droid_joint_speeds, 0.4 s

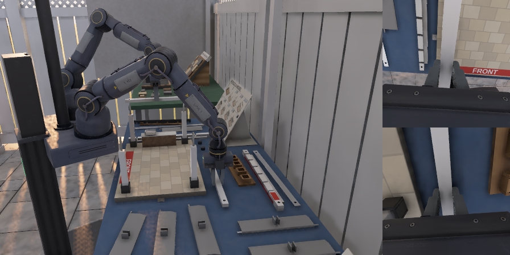R joints 44 49 -6 78 -15 39 -99, 402 -567 804, 0 0 -100, 89 -46 0, 21. L joints -38 45 11 88 -24 65 33, 390 -103 1047, 1 0 -100, -46 -89 0, 21. Torso joints 576. Base. Camera -249 -1385 1428, 51 78 -35, 83 -55 -2

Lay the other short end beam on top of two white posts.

[-0.12, -0.42, -0.05, 0.11, 0.07, 0.32, 0.25, 1.00, 0.00, 0.00, 0.00, 0.00, 0.00, 0.00, 0.00, 1.00, 0.000, 0.000, 0.000, 0.000]
